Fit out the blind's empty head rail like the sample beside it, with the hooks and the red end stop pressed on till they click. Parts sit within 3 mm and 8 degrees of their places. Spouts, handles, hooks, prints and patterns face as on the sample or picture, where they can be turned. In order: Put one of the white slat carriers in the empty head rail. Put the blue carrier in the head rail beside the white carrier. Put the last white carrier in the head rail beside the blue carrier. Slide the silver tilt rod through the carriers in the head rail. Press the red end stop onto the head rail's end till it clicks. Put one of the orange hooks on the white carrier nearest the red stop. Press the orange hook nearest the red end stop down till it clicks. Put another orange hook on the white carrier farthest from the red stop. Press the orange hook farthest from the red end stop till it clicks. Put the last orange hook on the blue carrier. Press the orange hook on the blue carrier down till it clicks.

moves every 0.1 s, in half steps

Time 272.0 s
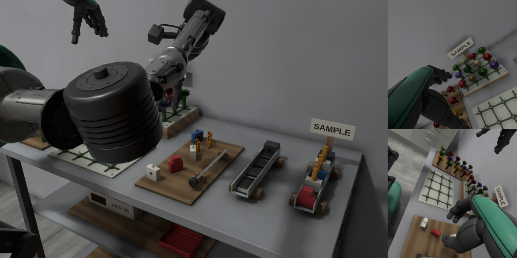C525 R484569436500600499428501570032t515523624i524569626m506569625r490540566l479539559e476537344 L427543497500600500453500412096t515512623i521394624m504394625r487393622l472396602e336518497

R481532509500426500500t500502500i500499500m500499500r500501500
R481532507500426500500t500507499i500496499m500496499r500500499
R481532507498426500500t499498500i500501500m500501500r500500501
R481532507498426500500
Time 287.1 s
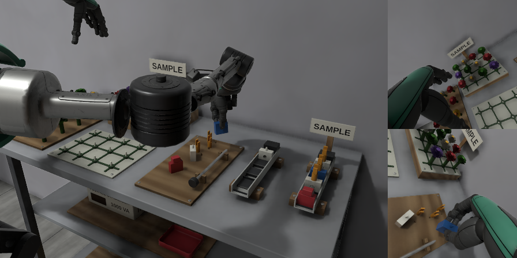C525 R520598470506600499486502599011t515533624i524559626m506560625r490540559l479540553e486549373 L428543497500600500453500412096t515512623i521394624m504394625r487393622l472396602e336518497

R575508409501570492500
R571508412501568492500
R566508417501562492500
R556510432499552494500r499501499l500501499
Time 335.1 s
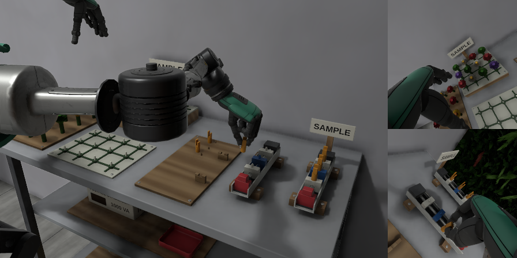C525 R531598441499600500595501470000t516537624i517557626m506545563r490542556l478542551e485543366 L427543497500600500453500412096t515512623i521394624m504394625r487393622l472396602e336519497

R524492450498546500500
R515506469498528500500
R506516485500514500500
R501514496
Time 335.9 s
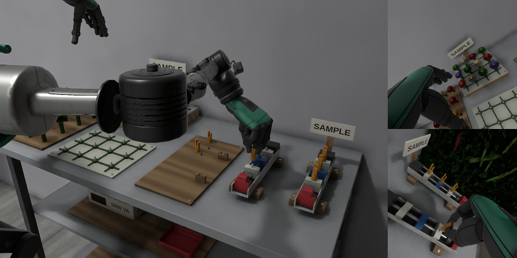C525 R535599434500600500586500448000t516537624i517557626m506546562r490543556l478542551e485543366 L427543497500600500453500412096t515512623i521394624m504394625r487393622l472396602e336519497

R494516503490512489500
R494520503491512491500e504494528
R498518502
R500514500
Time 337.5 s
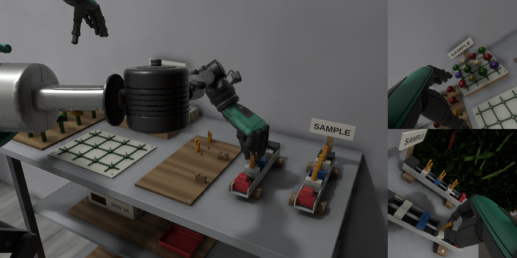C525 R535604434504600494582494443002t516535624i517559626m506545562r490543556l478542551e485543371 L427543497500600500453500412096t515512623i521394624m504394625r487393622l472396602e336519497

R498476500t500491500i499508500m500499504r500498504l500498503
R498462500t500490500i499509500m500499506r500499503l500499503
R493462505502500502500i498507500r500498507l501498506
R486476512507500505500m500500506r500500504l500500504
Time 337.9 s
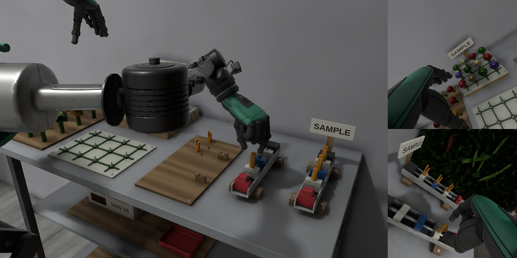C525 R534597435503600496582495443016t515525624i516568626m506544568r490541561l478540555e485542370 L427543497500600500453500412096t515512623i521394624m504394625r487393622l472396602e336519497

R480490517507500507500i499501500m500500502r500500504l500500503
R484498515507500507500m500500502r500500502l500500502
R489500510m500500502r500500502
hold
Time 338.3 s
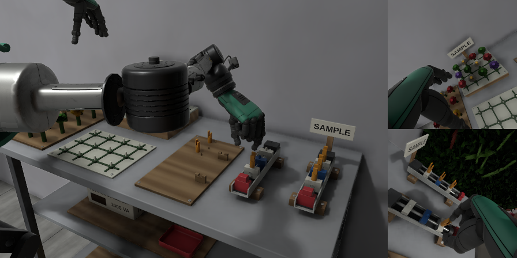C525 R531597437500600500582500443017t515525624i515569626m507544571r490541564l478540558e485542370 L427543497500600500453500412096t515512623i521394624m504394625r487393622l472396602e336519497

R498500500m500500502r500499501l501500501
Rm500500502r500499501
hold
R500500500r500499501l500499501
R500504500m500500501
R500510500500500502500r500500501
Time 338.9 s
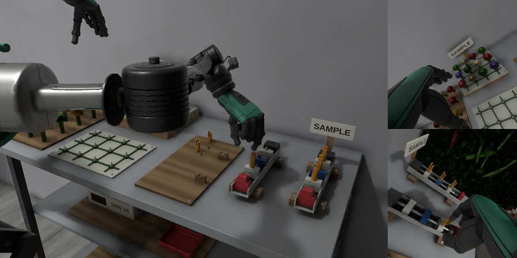C525 R531597437500600500582500443017t515525624i515569626m507544574r490540566l479539559e485542370 L427543497500600500453500412096t515512623i521394624m504394625r487393622l472396602e336519497

R500512498
R498512498
R497516496
R497522496
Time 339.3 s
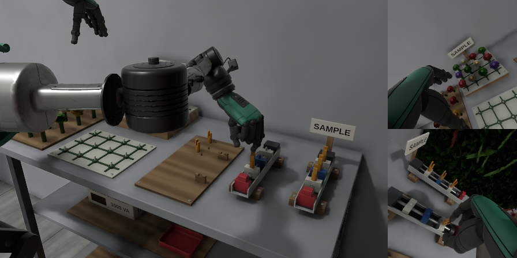C525 R530598437500600500582500443016t515525624i516568625m507544574r490540566l478539560e485542370 L427543497500600500453500412096t515512623i521394624m504394625r487393622l472396602e336519497

Ri499502500
hold
hold
Ri499506501
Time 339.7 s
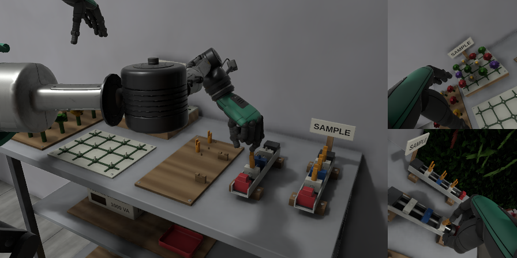C525 R530599438501600500582500443015t515525624i516565624m507544574r490540566l478539560e485542370 L427543497500600500453500412096t515512623i521394624m504394625r487393622l472396602e336519497

Ri498506502
R499516496i498507502
R501512496i498507502
R503510495i498507502
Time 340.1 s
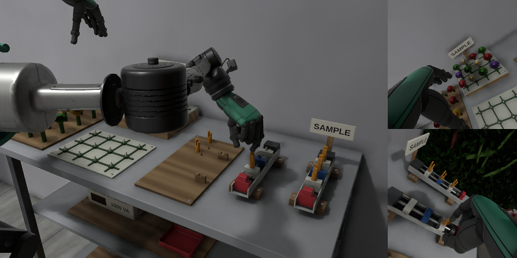C525 R530599438500600500582500443016t515525624i515567625m507544574r490540566l478539560e485542370 L427543497500600500453500412096t515512623i521394624m504394625r487393622l472396602e336519497

R503508495i499507502
R501508496i499506501
R501508496
Ri499502500
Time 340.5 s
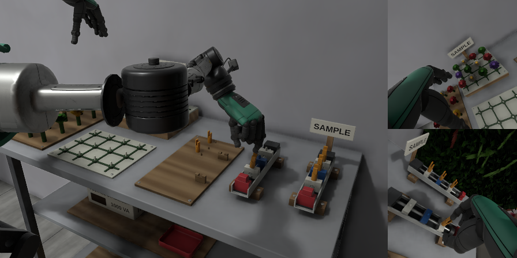C525 R531598437500600500582500443019t515525624i514573626m507544574r490540566l478539560e485542370 L427543497500600500453500412096t515512623i521394624m504394625r487393622l472396602e336519497

Ri500501500
Ri499500500
Ri500499500
R499512496i500498500
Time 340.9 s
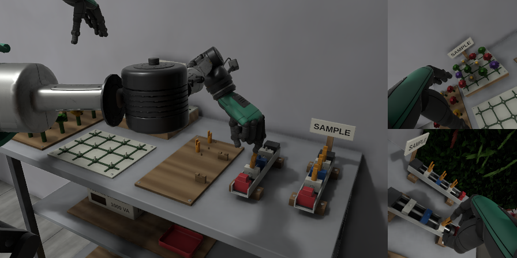C525 R531598437500600500582500443019t515524624i514572626m507544574r490540566l478539560e485542370 L427543497500600500453500412096t515512623i521394624m504394625r487393622l472396602e336519497

R501516494i500498500
R501520492i500498500
R502522489i500498500
R502524489i500498500
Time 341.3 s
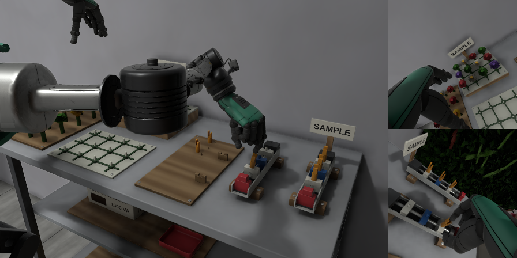C525 R531599436501600500582499443017t515524624i515569625m507544574r490540566l478539560e485542370 L427543497500600500453500412096t515512623i521394624m504394625r487393622l472396602e336519497

R501526492
R501526494
R499526494
hold
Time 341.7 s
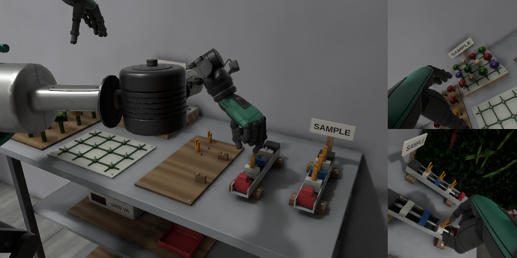C525 R532599436501600500582499443016t515524624i515567625m507544574r490540566l478539560e485543369 L427543497500600500453500412096t515512623i521394624m504394625r487393622l472396602e336519497

hold
Ri500503501
Ri499503501
R501530494
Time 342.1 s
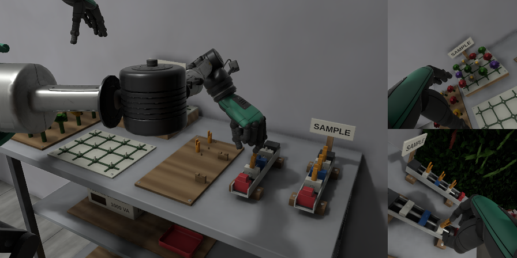C525 R532599436501600500582499443016t515525624i515567625m507544574r490540566l478539560e485543369 L427543497500600500453500412096t515512623i521394624m504394625r487393622l472396602e336519497

R501536492i499503502
R501538492i499504502
R499540492
R499542494i499506502
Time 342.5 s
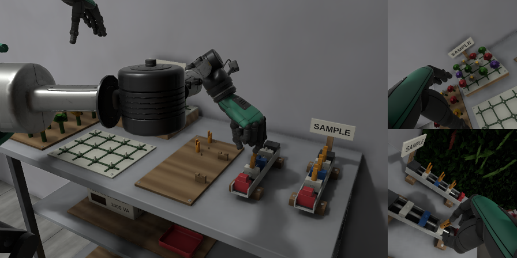C525 R532599436503600501582498443015t515525624i516566625m507544574r490540566l478539560e485543369 L426543497500600500453500412096t515512623i521394624m504394625r487393622l472396602e336519497

R497542496i499507502
Ri498507502
R497542494i498507502
Ri498507502
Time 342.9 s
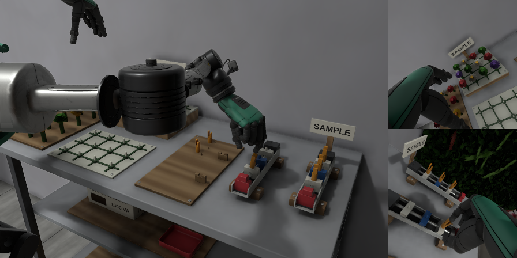C525 R532599436503600501582498443016t515525624i515568625m507544574r490540566l478539560e485543369 L426543497500600500453500412096t515512623i521394624m504394625r487393622l472396602e336519497

hold
hold
hold
R496542490i498505501
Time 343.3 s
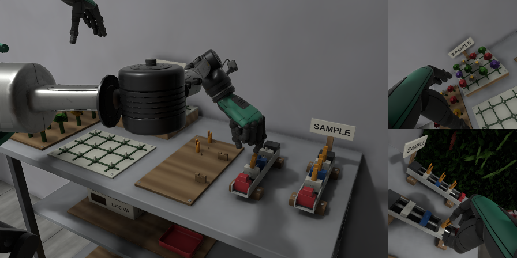C525 R532599437503600501582498443017t515525624i515569626m507544574r490540566l478539560e485543369 L426543497500600500453500412096t515512623i521394624m504394625r487393622l472396602e336519497

R494542491
R493542493
R493544493
Ri498502501
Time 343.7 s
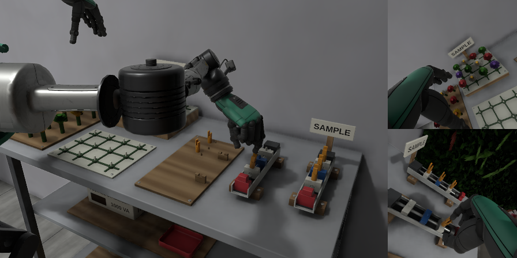C525 R530599437504600500582497443019t515525624i515573626m507544574r490540566l478539560e485543370 L426543497500600500453500412096t515512623i521394624m504394625r487393622l472396602e336519497

hold
Ri499499500
hold
Ri499498500
hold
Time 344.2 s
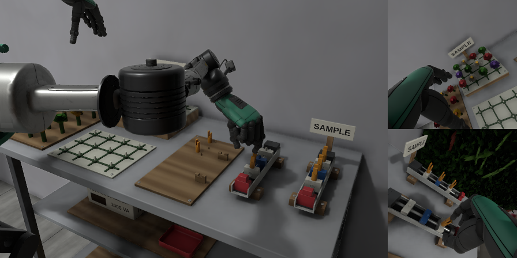C525 R530599437504600500582497443019t515524624i514572625m507544574r490540566l478539560e485543370 L426543497500600500453500412096t515512623i521394624m504394625r487393622l472396602e336519497

R497542492i499497501
R497542494
Ri500496501
R497544494
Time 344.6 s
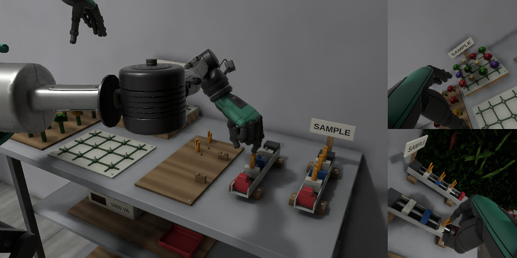C525 R530599437504600500582497443018t515524624i514570626m507544574r490540566l478539560e485543370 L426543497500600500453500412096t515512623i521394624m504394625r487393622l472396602e336519497

Ri500496500
hold
hold
R497542494
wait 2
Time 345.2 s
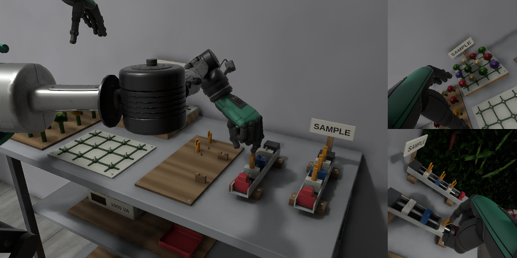C525 R530599437503600500582497443017t515524624i515569625m507544574r490540566l478539560e485543370 L426543497500600500453500412096t515512623i521394624m504394625r487393622l472396602e336519497

R499530496
R500518498i500497500
R502506500
R502494502
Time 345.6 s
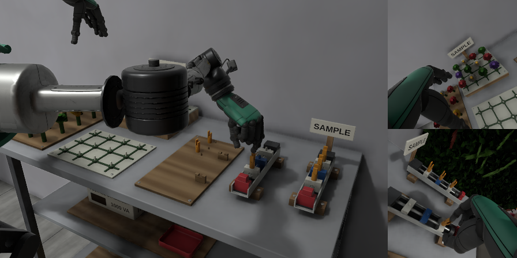C525 R531599437500600499582499443017t515524624i515568626m507544574r490540566l478539560e485543370 L427543497500600500453500412096t515512623i521394624m504394625r487393622l472396602e336519497

R498484502501498506500
R495478505500494502500i500499500
R484480517500482500500i500502500e499488496
R475490534500466500500
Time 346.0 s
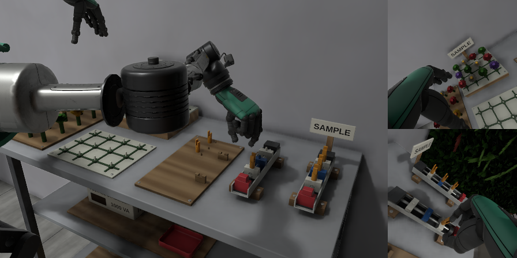C525 R529595439499600500587500450016t515525624i515567626m507544574r490540566l478539560e485542370 L427543497500600500453500412096t515512623i521394624m504394625r487393622l472396602e336518497

R462506553500448502500
R453522562500436502500
R448528569500430500500
R449528571502428500500
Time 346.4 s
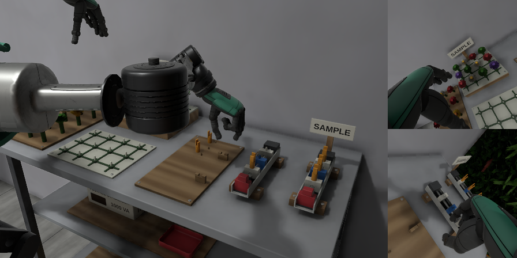C525 R520599452499600499600501492017t515525624i515568625m507544574r490540566l478539560e485542370 L427543497500600500453500412096t515512623i521394624m504394625r487393622l472396602e336518497

R447528571502426500500
R446528569502426500500
R448528569502426500500e501498508
R450528567502430502500
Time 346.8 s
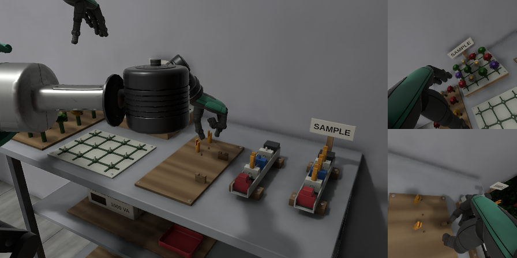C525 R509604466500600499590501543017t515525624i515568625m507544574r490540566l478539560e485543371 L427543497500600500453500412096t515512623i521394624m504394625r487393622l472396602e336518497

R457522560502440500500
R465520546500450500500
R475514532500466500500
R485508521502480500500
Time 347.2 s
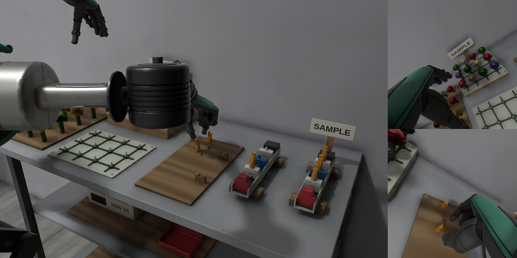C525 R503608475500600499573501568017t515525624i515568625m507544574r490540566l478539560e486543374 L427543497500600500453500412096t515512623i521394624m504394625r487393622l472396602e336518497

R493504509502490500500
hold
hold
hold
hold
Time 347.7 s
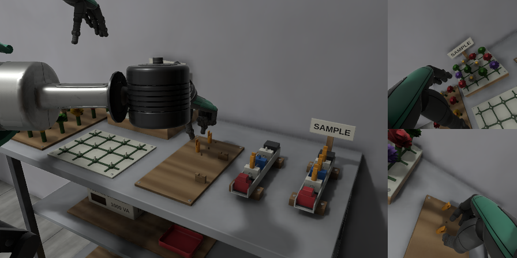C525 R502608476500600500571500570017t515525624i515568625m507544574r490540566l478539560e486543375 L427543497500600500453500412096t515512623i521394624m504394625r487393622l472396602e336518497

R500510500500500502500t499504500i500495500
R502520498
R500532498t500504500i501494500
R500536500t500504500i500494500
